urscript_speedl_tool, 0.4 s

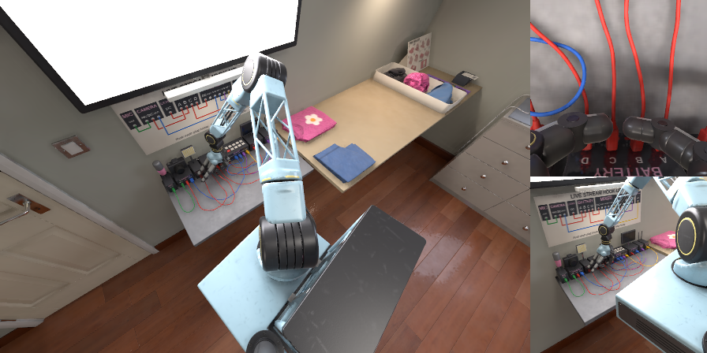R -286 957 744, -11 99 -3, -77 -11 -63, 9, tips 0 -18 158, 30 125 156, 0 14 160, -30 121 161. Base. Camera 994, 0 81 58, 100 0 0

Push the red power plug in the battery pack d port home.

speedl(in_tool([0.048, -0.004, 0.014, -0.10, 0.01, 0.00]), a=5)
rq_move(231)
set_thumb([0.000, 0.009, 0.000])
set_index([0.000, 0.000, 0.000])
set_middle([0.000, 0.000, 0.000])
set_ring([0.000, -0.003, 0.004])
set_base([0.000, 0.000, 0.000])
